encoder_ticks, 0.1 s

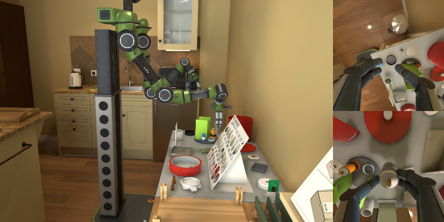R joints -7 29 70 40 -96 98, 632 -88 161, 0 -1 -100, 7 -100 1, 33, tips 0 -25 145, 12 25 146, -12 24 147. L joints 14 3 132 24 -101 153, 465 270 302, 0 0 -100, 91 -42 0, 27, tips 0 23 146, 12 -21 147, -12 -22 147. Torso joints 758. Base. Camera 479 -1863 656, -10 97 -23, 99 10 1
1973,2376,2848,2501,960,3161,33,0,-25,145,12,25,146,-12,24,147,2207,2087,3554,2325,895,3793,27,0,23,146,12,-21,147,-12,-22,147,758,0,0,2048

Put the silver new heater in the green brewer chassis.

1911,2373,2852,2503,975,3179,18,0,-10,140,12,11,143,-12,12,143,2208,2086,3555,2325,895,3793,27,0,23,146,12,-21,147,-12,-22,147,758,0,0,2048
